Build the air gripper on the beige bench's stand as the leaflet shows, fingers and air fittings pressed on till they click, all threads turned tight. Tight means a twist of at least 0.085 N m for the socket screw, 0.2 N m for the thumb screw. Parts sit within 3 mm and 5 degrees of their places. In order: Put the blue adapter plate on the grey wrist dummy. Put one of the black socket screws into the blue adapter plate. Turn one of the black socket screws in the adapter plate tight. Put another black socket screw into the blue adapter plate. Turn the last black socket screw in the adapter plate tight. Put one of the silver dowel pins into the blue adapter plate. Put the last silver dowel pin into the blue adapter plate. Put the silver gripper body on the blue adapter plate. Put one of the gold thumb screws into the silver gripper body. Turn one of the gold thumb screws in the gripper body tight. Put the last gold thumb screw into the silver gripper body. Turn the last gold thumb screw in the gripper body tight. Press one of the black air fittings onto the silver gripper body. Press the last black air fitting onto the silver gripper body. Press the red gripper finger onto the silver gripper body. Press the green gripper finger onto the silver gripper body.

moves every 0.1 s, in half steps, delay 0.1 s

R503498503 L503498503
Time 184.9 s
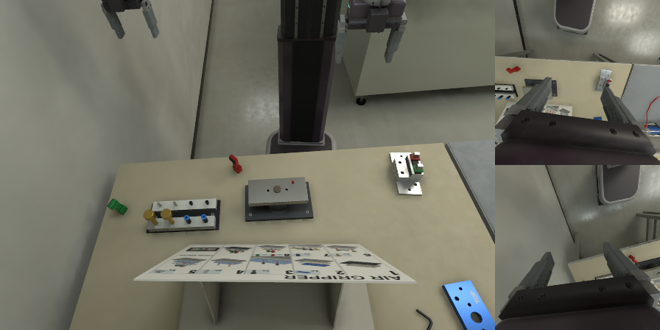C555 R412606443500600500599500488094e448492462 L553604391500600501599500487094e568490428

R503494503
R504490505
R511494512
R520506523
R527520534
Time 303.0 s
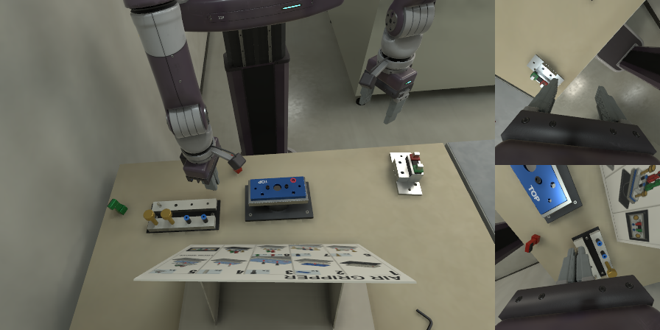C555 R465649342499600500479500402006e459528369 L566635381500600500450500587072e563508389

R581486495499464498500
R582488497500464497500
R581490498502462499500
R580494497500462500500
R580498497499462498500
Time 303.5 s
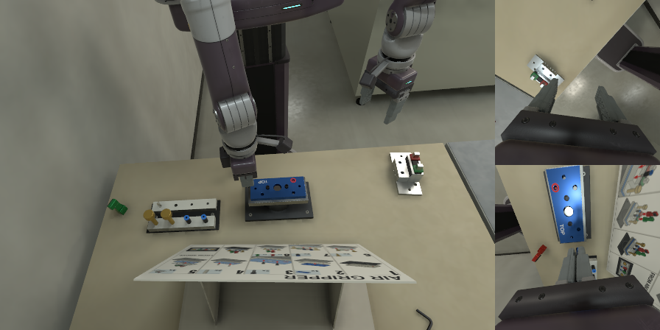C555 R487647341499600500513500401006e474527372 L566635381500600500450500587072e563508389

R579504500500464497500
R578508498500464497500
R574512499500462497500
R562514498499464498500
R544516499500470500500
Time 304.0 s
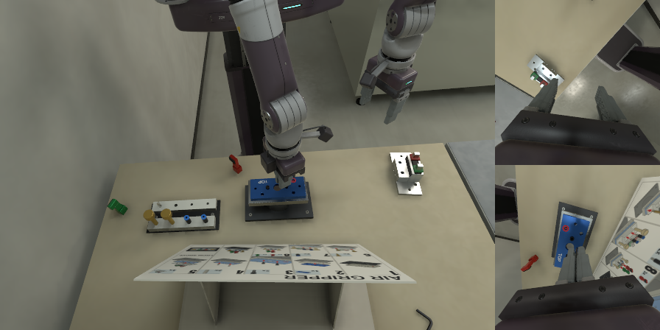C555 R508649341500600500546500411006e487533374 L566635381500600500450500587072e563508389

R524512500499478498500
R508510501499486498500
hold
hold
hold
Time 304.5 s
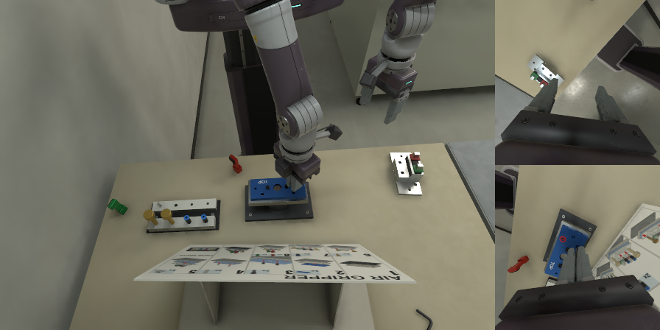C555 R513652341500600500558500419006e491538375 L566635381500600500450500587072e564508389

hold
hold
hold
R496498501
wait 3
R500504503
R498510504
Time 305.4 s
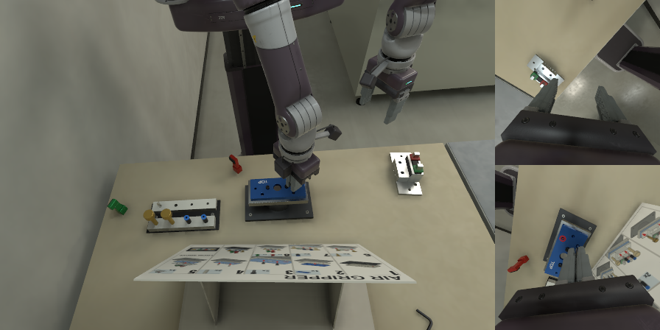C555 R513652340500600500558500419006e490538375 L566635381500600500450500587072e564508389

R497512503
R497512503
R498510501
R498508501
hold
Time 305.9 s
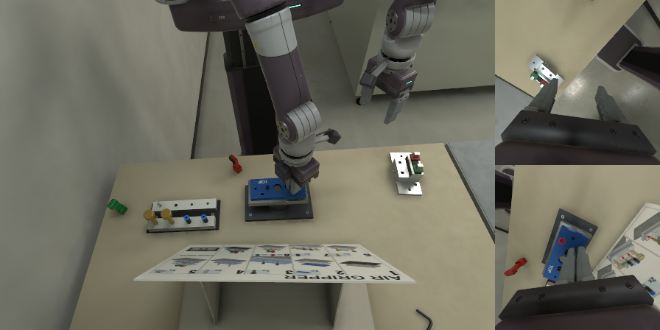C555 R513655340500600500558500419006e491541375 L566635381500600500450500587072e564508389

hold
hold
R497502503
R497508503
R498510501
R498508501
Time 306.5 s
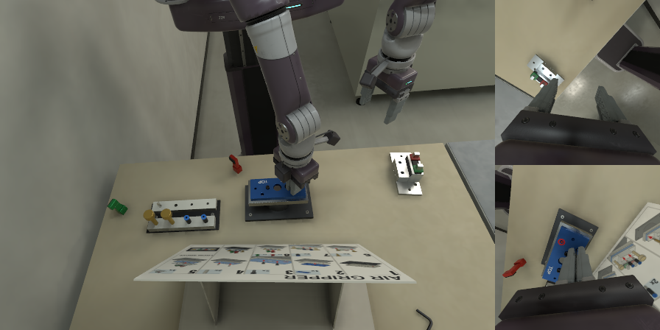C555 R513657341500600500558500419006e491542375 L566635381500600500450500587072e564508389

hold
hold
R497500503500500500511
hold
hold
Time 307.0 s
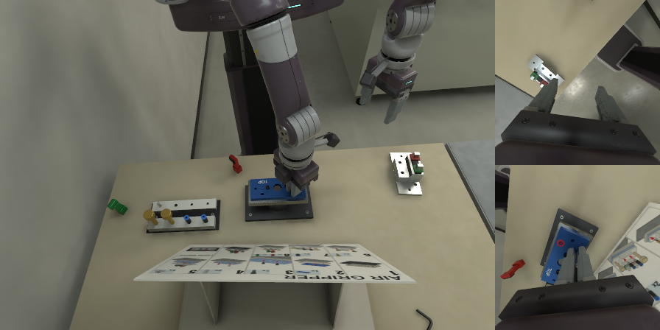C555 R513658341500600500558500419018e491543374 L566635381500600500450500587072e564508389

hold
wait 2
R498488501
R498476501
R497460503
R491446502
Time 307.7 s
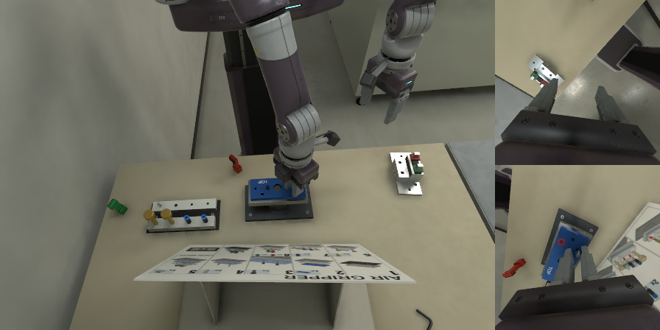C555 R513656340500600500558500419017e491542375 L566635381500600500450500587072e564508389

R471444504500502500500
R447450504502504499500
R422464505502506499500
R400478505501508502500
R388490505501510502500
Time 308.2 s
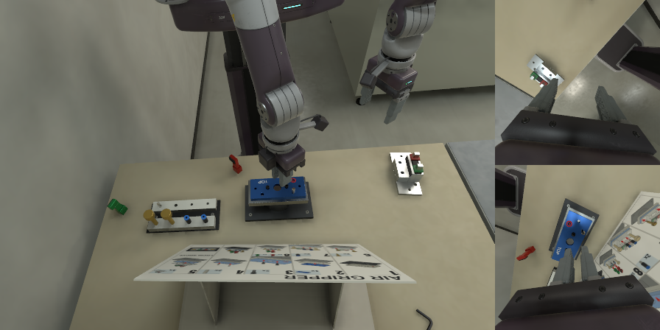C555 R503643341501600500556499417017e484528375 L566635381500600500450500587072e564509388

R386498507501510502500
R386504507500510500500
R383506506500510500500
R383508506500510503500
R383508506500510503500
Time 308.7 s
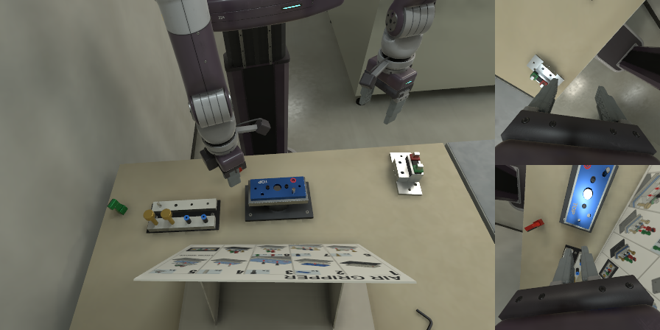C555 R473643342501600500549500413017e465523371 L566635381500600500450500587072e564509388

R385510508501508502500
R385510505500508500500
R385512505498510501500
R386514507500510503500
R392516507500510503500
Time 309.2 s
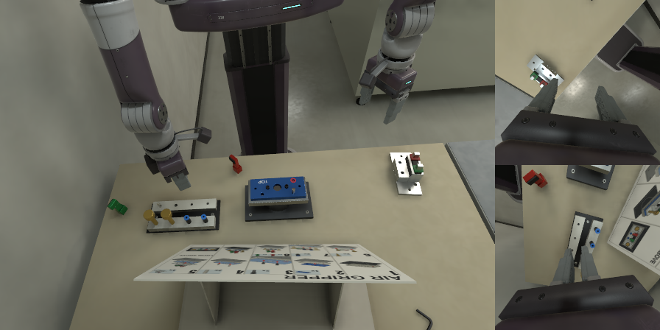C555 R443646343501600500541500409017e444524370 L566635381500600500450500587072e564509389

R403520505500508503500
R429530504500506503500
R453540504
R476548503498502501500
R493552501
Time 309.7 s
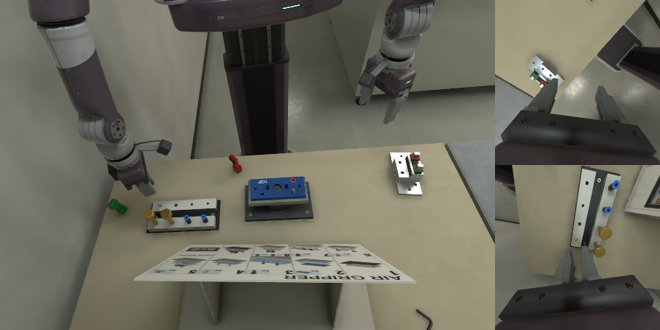C555 R421653343500600501535500406017e429532370 L566635381500600500450500587072e564508389

R500550500
R501544502
R500532503
R500518503
R501506502
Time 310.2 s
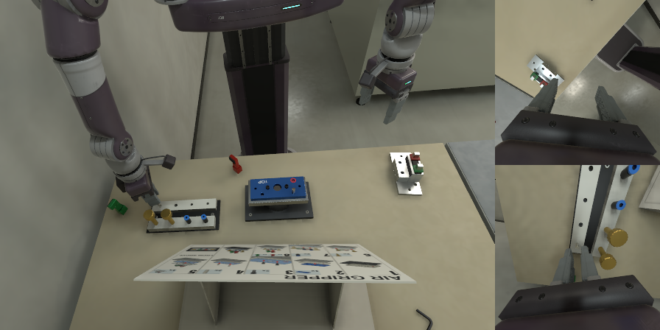C555 R420665343500600500535500406017e427543368 L566635381500600500450500587072e564508389

R501500502
hold
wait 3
R503498503
hold
hold
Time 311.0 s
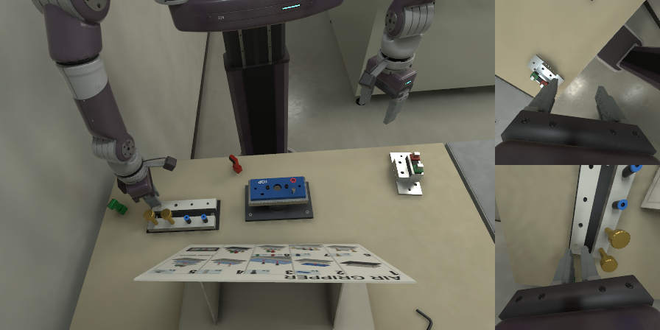C555 R420666343500600500535500406017e428544368 L566635381500600500450500587072e564508389

hold
R501502502
R500508503500500500497
R500514503
R500520503
R500522503
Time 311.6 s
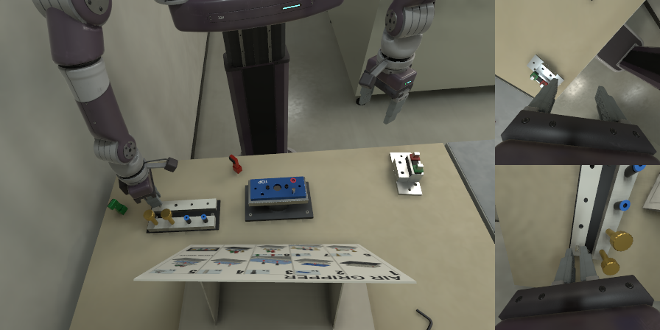C555 R421668343500600500535500406014e427546368 L566635381500600500450500587072e564508389

R501518502
R501512502
R501508502
hold
hold
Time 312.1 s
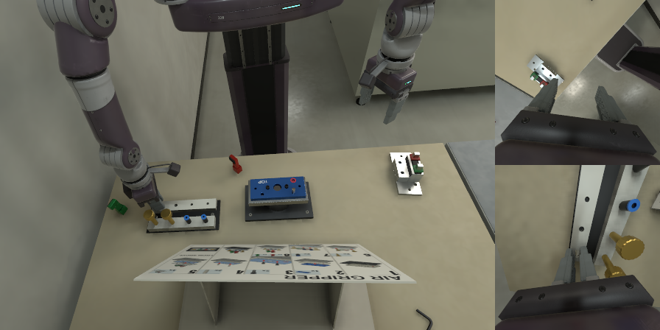C555 R421673343500600500535500406014e427551368 L566635381500600500450500587072e564508389

R500498503500500500486
R500498503
hold
hold
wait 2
R501488502
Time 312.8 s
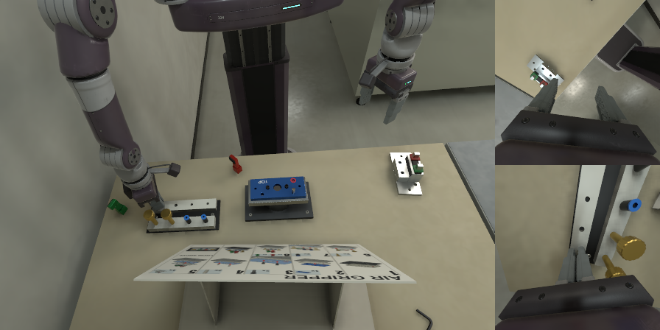C555 R421673344500600500535500406006e427551368 L566635381500600500450500587072e564508389

R501476502
R500458503
R501442502
R507434502500496500500
R518436503502492499500
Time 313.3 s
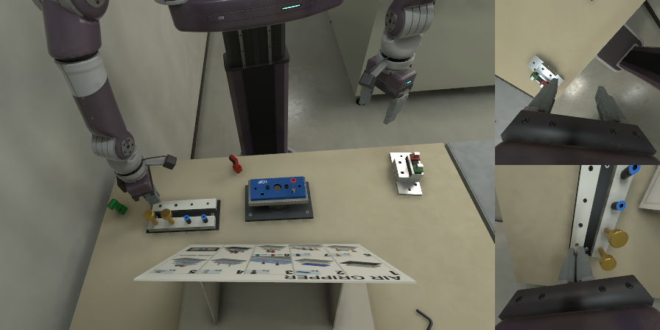C555 R421663343500600499535500406006e428543368 L566635381500600500450500587072e564508389

R535448501502482499500
R552464499500474500500
R568476499500468500500
R578484498502464499500
R581488498502460499500
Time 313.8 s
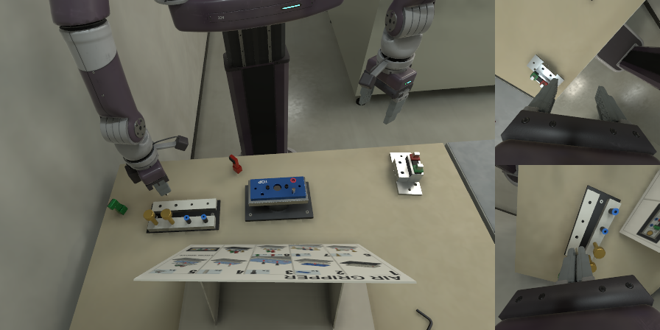C555 R433653343500600500554500416006e436531369 L566635381500600500450500587072e564508389

R581492498502460499500
R581492498500460500500
R580492497499460498500
R581492498500460497500
R581492498500460497500
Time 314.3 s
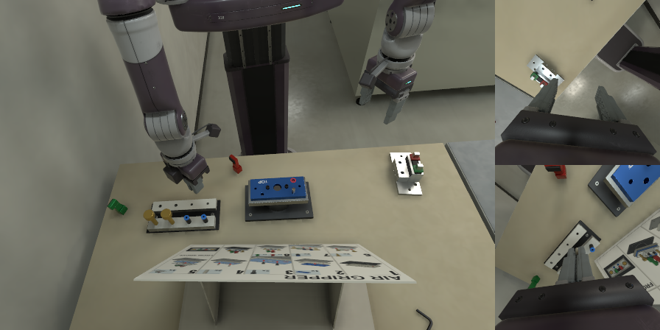C555 R455651342500600500581500441006e452529368 L566635381500600500450500587072e563508389

R580492497500462500500
R580492497500462500500
R581492498500460497500
R581492498500460497500
R578496498499460498500
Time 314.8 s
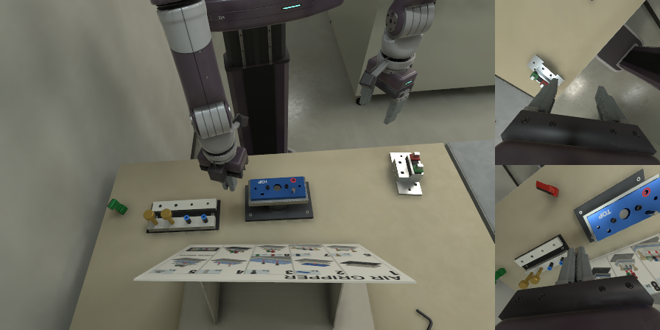C555 R476649341500600500597500474006e467529370 L566635381500600500450500587072e563508389

R572502498500462500500
R561506497502464499500
R544510499500468497500
R524510500499476498500
R510508502499486498500
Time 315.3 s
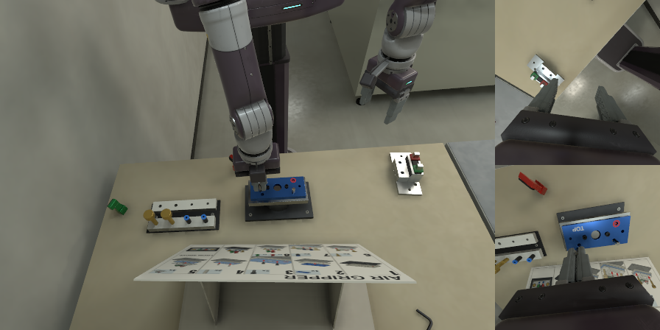C555 R493651340500600500600500506006e478532372 L566635381500600500450500587072e563508389

R501504502499494498500
hold
R498498501500500500500
R498498501
hold
R497504503
R495510504
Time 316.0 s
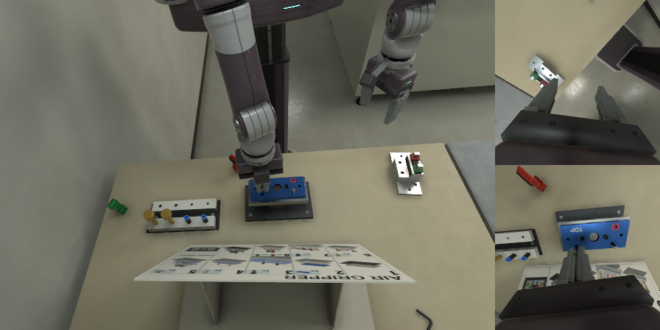C555 R493652340500600500599500511006e479534372 L566635381500600500450500587072e564508389

R497512503
R497512503
R498510501
R498508501
hold
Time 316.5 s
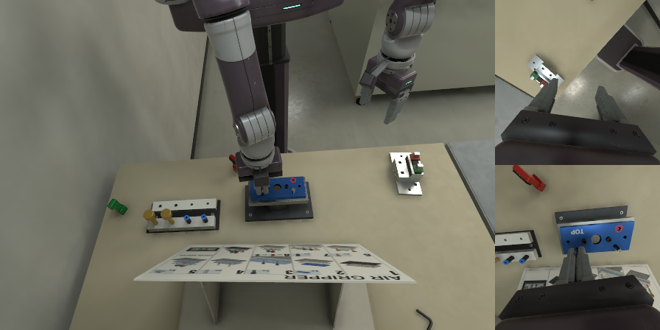C555 R493655340500600500599500511006e479537371 L566635381500600500450500587072e564508389

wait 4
R497498503
hold
hold
hold
R498504501
R498508501
